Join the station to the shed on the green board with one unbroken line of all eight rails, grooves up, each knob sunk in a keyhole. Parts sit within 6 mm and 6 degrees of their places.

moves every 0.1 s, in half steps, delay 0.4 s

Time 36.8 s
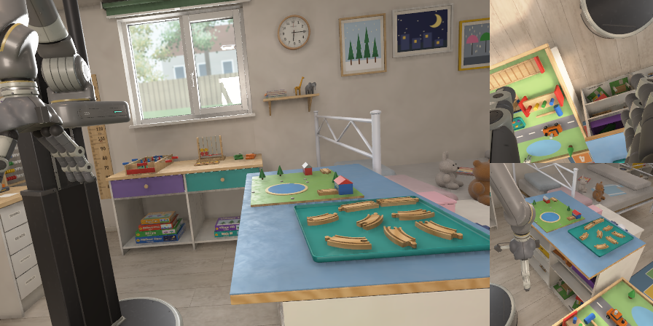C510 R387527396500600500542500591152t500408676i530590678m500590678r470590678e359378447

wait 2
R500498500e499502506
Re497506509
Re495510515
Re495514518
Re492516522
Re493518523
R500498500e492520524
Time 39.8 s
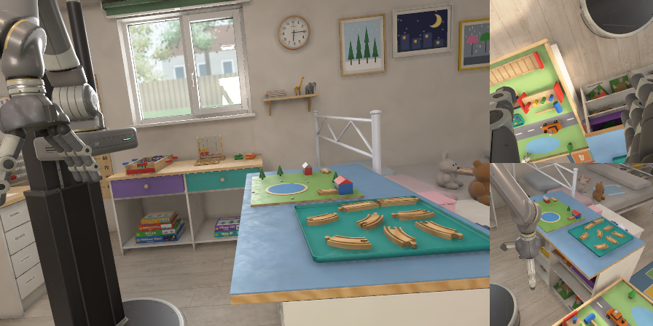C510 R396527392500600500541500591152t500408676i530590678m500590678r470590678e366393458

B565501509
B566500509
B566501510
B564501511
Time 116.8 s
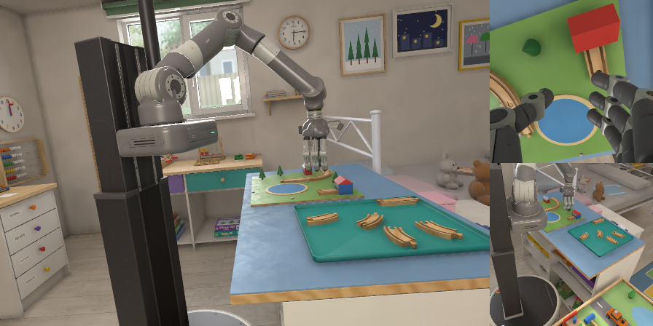C510 R563558526500600500460500408050t500463676i530535678m500536678r470536678e490425533

R545500385500524500500
R545498385500526498500
R545500385500526498500
R546500387500526500500
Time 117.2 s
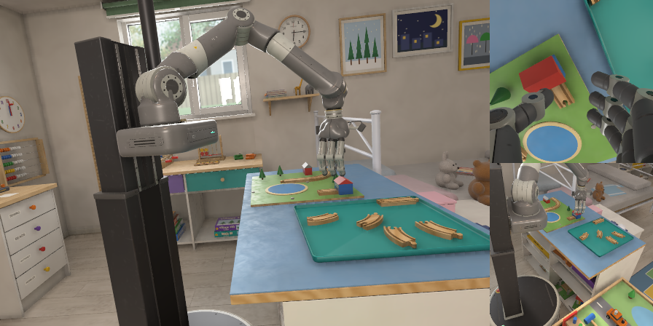C510 R574558500500600500443500418050t500463676i530535678m500536678r470536678e502428523

R545500385498524500500
R545498385500524498500
R545498385500526498500
R545500385500526498500
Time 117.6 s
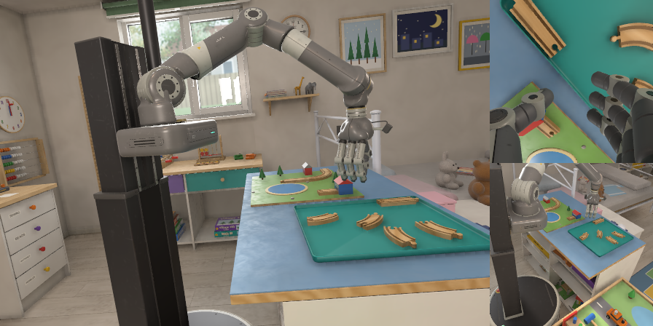C510 R584558475500600501428500431050t500463676i530535678m500536678r470536678e513434510

R546504387500524498500
R546514387500524498500
R543526394500522498500
R530544423500516498500
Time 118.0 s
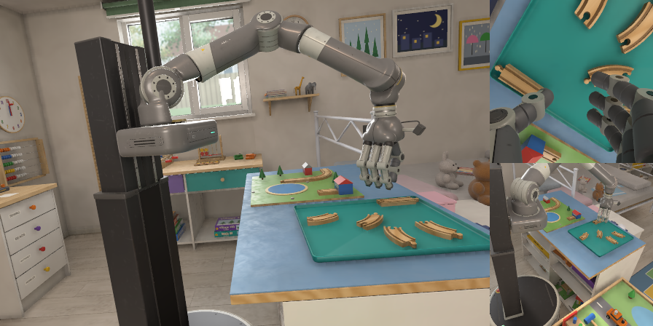C510 R594558449499600500416500446050t500463676i530535678m500536678r470536678e523443495

R520554453500508498500
R510544480
R505530493
R502514500500500498500
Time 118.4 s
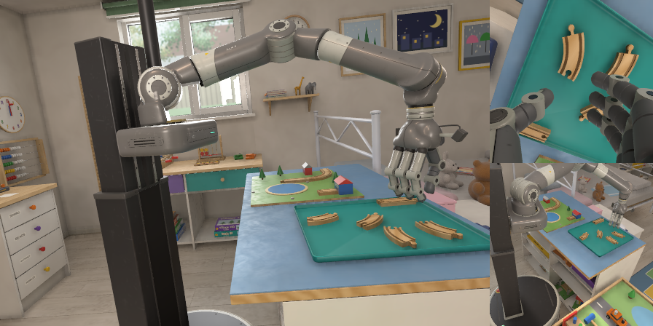C510 R603562425499600500408499462050t500463676i530535678m500536678r470536678e530458477

R498506502
hold
hold
R500514500500508500500
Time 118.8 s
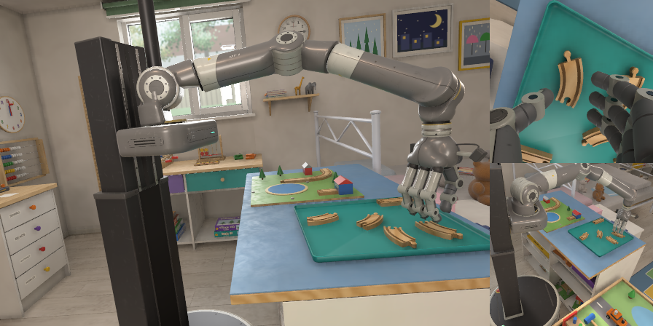C510 R605571420500600500407500464050t500463676i530535678m500536678r470536678e531464473

R500532498500514500500
R500536498
R500530498
R500524500
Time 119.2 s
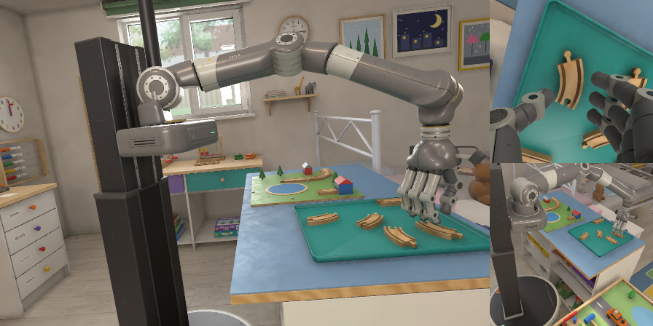C510 R605572421500600500407500465050t500463676i530535678m500536678r470536678e531465473

R500518500
R500510500
hold
hold
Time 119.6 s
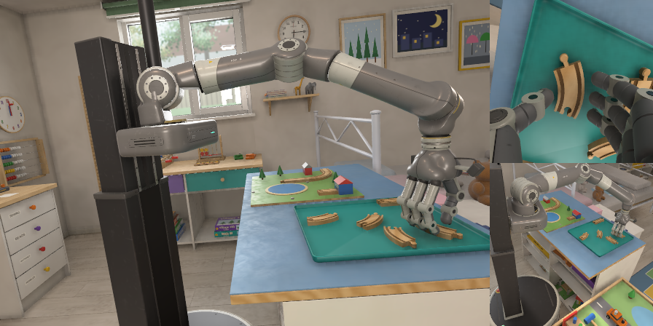C510 R605579420500600500405500470050t500463676i530535678m500536678r470536678e532469472

Rt500505500i500495500m500495500r500495500
hold
Rt500506500i500495500m500495500r500495500
Rt500506500i500495500m500495500r500495500
Rt500506500i500495500m500495500r500495500
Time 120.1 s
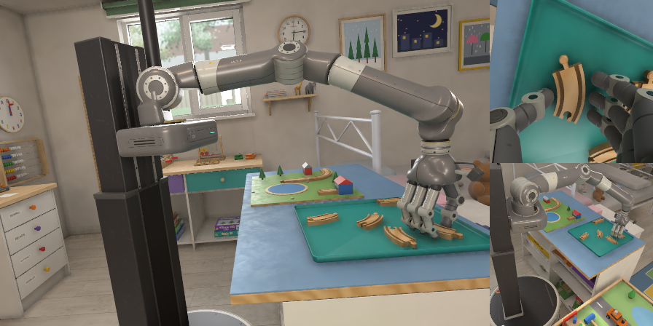C510 R605580420500600500405500470050t500463676i530535678m500536678r470536678e532470472

Rt500506500i500495500m500495500r500495500
Rt500501500i500495500m500499500r500495500
Ri500499500r500495500
Rt500505498i500499499m500497499r500499499
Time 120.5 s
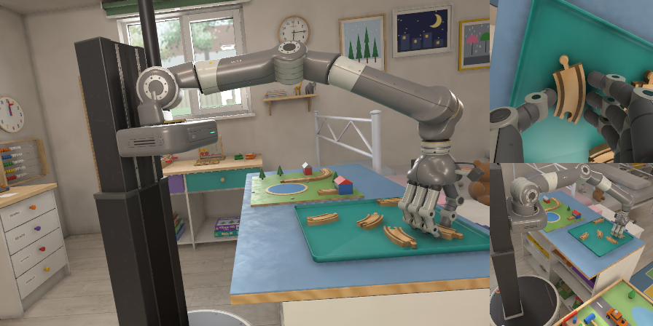C510 R606580420500600500405500469038t500468676i530529678m500530678r470529678e532470472

Rt500509497i500497499m500496499r500499499
Rt500513497i500495499m500494499r500497499
Rt500512497i500495499r500496499
R498500500t500511497m500494499
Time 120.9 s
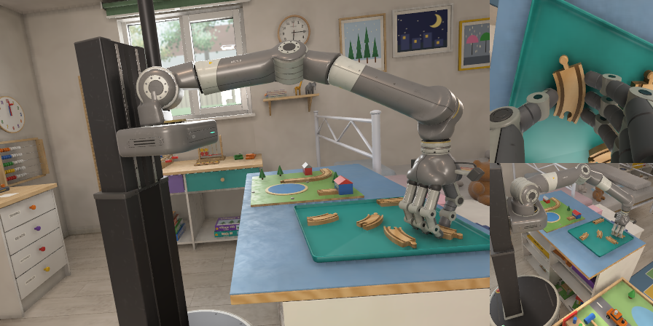C510 R605580420500600500405500469037t500469676i530526678m500529678r470525678e532470472

R498492500t500510497r500495499
R499474504e499488515
R497454507e494472523
R489436518500492500500e491446528
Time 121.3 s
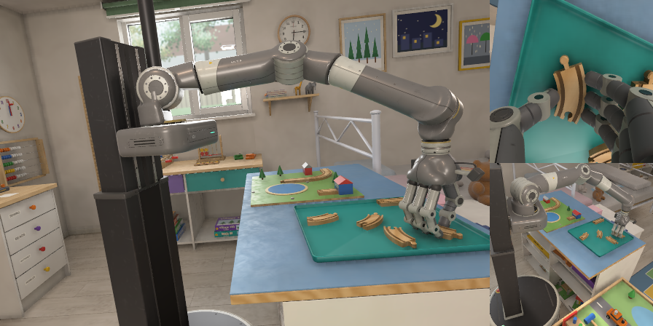C510 R605580420500600500405500469035t500471676i530526678m500529678r470526678e532470472

R482420532500476500500
R468424557500452500500
R453444584498426502500
R444466602498408502500
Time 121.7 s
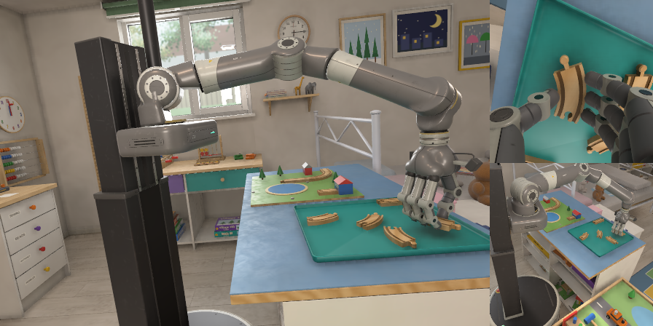C510 R604571422500600500406500467035t500471676i530526678m500529678r470526678e531463476

R441486607500402502500
R439498607500400502500
R439500607500400502500
R440500609500400502500
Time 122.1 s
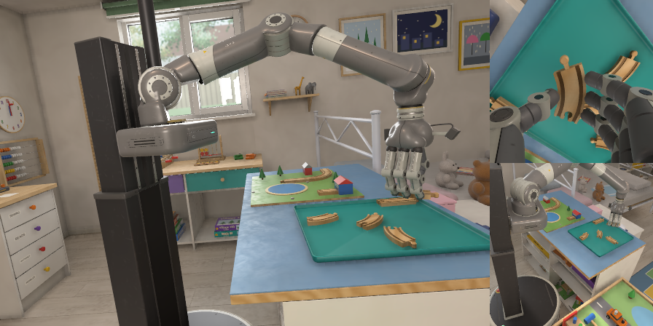C510 R595558439501600500434500425035t500471676i530526678m500529678r470526678e523441489

R439500607500400502500
R439500607500402502500
R439500607500402502500
R439500607500402502500
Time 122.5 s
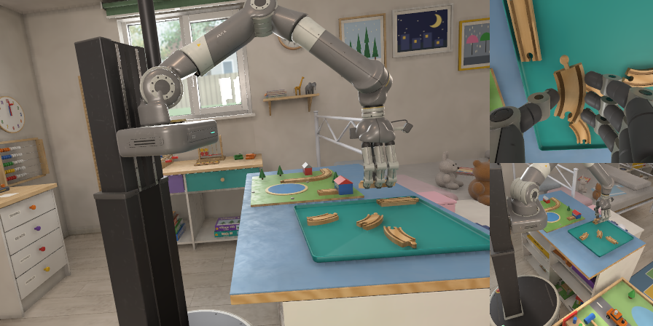C510 R582558463501600500506500400035t500471676i530526678m500529678r470526678e513425496

R441498605500402502500
R441500605500402500500
R441500605500402500500
R441500605500404502500
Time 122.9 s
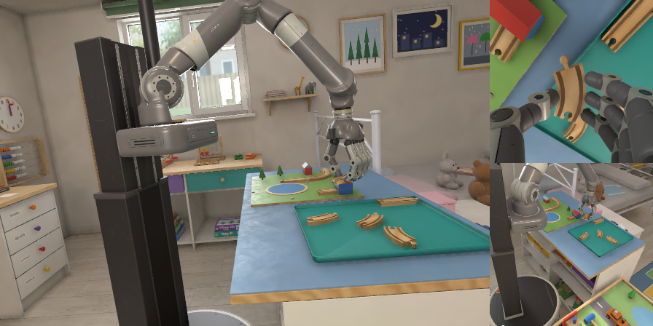C510 R568558487500600500573500432035t500471676i530526678m500529678r470526678e503415499

R441500605500404502500e474488523
R439500605500402502500
R439498607500402502500
R441498605500402502500
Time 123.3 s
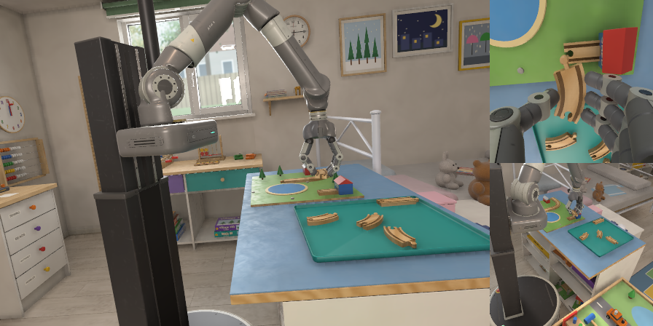C510 R555558511501600500600499502035t500471676i530526678m500529678r470526678e496409502

R441500605500402500500
R441500607502402500500
R439500605502404502500
R440512603500404502500
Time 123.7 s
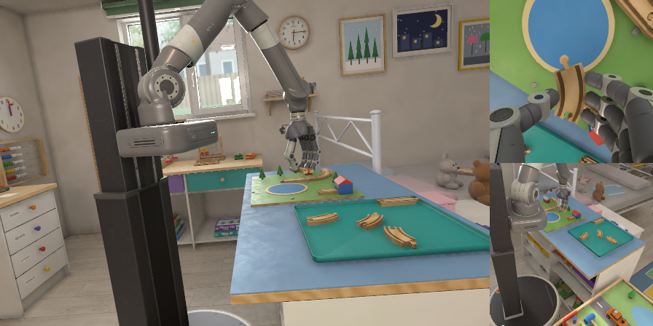C510 R541558534500600500570500571035t500471676i530526678m500529678r470526678e491408508

R444530600500406500500
R453550584500428500500
R472562554502460500500
R485558525502484500500
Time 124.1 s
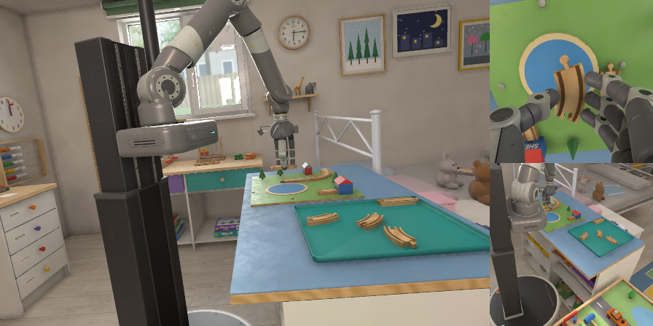C510 R528559558500600500502500600035t500471676i530526678m500529678r470526678e490410514

R495542507
R498522500
R500508500
hold
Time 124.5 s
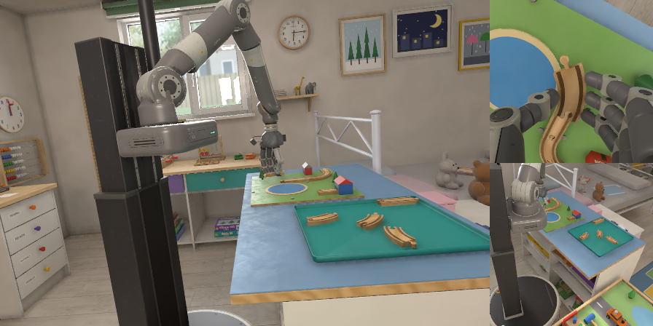C510 R521571571500600499465501594035t500471676i530526678m500529678r470526678e493420524

hold
R500502498
R500508498500498500500
R500512498
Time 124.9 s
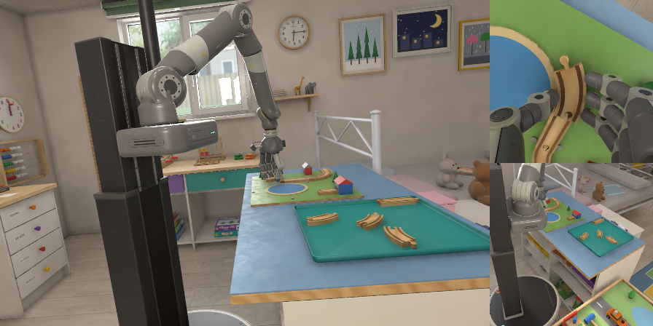C510 R520574572500600500465500594035t500471676i530526678m500529678r470526678e494422525

R500512500
R500510500
R500506498
hold
R500500500
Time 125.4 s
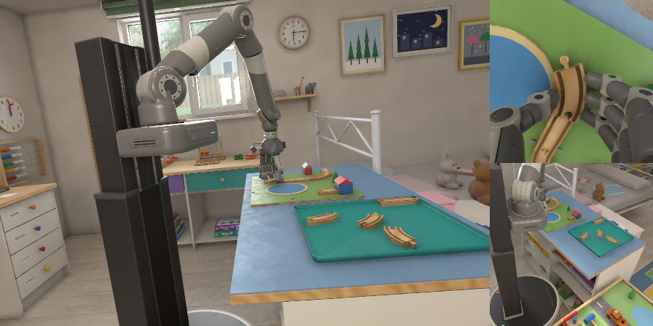C510 R520577572500600500464500593035t500471676i530526678m500529678r470526678e495424526

R500500500
hold
Rt500507498i500496499m500495499r500496499
R500502500t500502500i500499500m500498500r500499500
Rt500499500i500501500m500501500r500501500
Rt500498500i500502500m500502500r500502500
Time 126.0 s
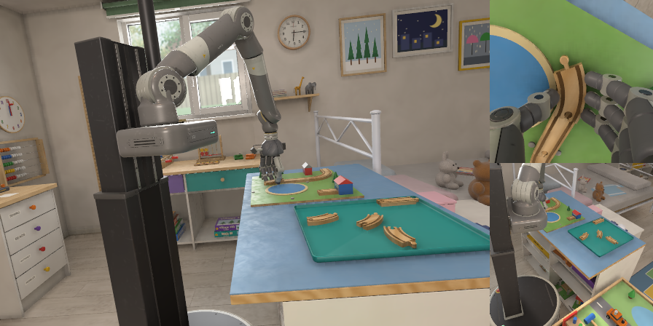C510 R520578572500600500464500593035t500471676i530526678m500529678r470526678e495424526

Rt500497500i500503500m500503500r500503500
Rt500496500i500504500m500504500r500504500
Rt500492500i500507500m500505500r500507500
R500494498t500492500
R502484498t500493500
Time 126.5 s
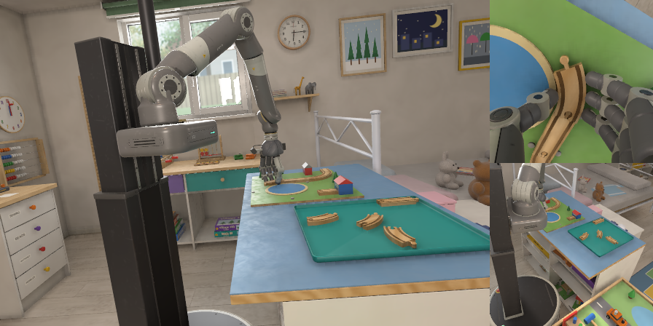C510 R520578572500600500464500593039t500469676i530528678m500531679r470528678e495425527

R503466493t500498500e489476488
R504450487500502500500t500501500e483462477
R512432467500516500500e482448459
R524424443500532500500m500499500e479442445
